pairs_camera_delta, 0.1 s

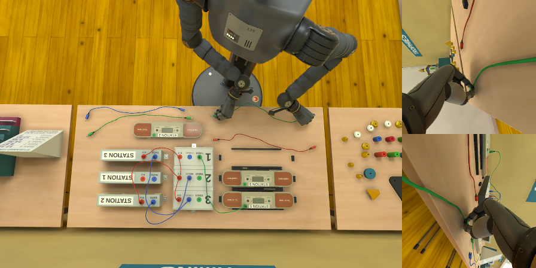R 82 -100 1278, -69 20 69, 12 98 -16, 0, tips 15 38 124, 16 58 126, 6 44 70, -9 40 62, -21 40 56. L 549 -93 1278, 64 -18 75, -43 -89 15, 0, tips 15 -38 123, 16 -58 126, 6 -44 70, -10 -40 62, -21 -40 55. Base. Camera 1261, 0 -15 -99

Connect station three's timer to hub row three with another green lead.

R: position x=+0 y=-1 z=+2 rotation rx=+0.5 ry=+0.0 rz=+0.0 thumb thumb_x=+4 thumb_y=+26 thumb_z=-13 index index_x=+6 index_y=-31 index_z=-16 middle middle_x=+0 middle_y=+0 middle_z=-4 ring ring_x=-1 ring_y=+0 ring_z=-3 little little_x=+0 little_y=+1 little_z=-2 | L: position x=+0 y=-1 z=+2 rotation rx=+0.3 ry=-0.3 rz=+0.0 thumb thumb_x=+4 thumb_y=-27 thumb_z=-13 index index_x=+6 index_y=+31 index_z=-16 middle middle_x=+0 middle_y=+0 middle_z=-2 ring ring_x=+0 ring_y=+0 ring_z=-2 little little_x=+1 little_y=-1 little_z=-2 | base forward=+0 left=+0 turn_left=+0.0
